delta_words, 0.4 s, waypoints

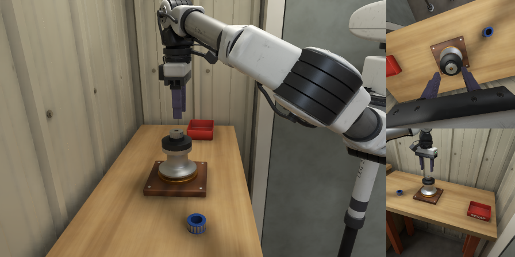R -36 194 643, 0 100 0, -13 0 -99, 50. Camera 1249, 0 35 94, 100 1 0

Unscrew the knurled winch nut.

R left 5 down 9 away 6 cw 4
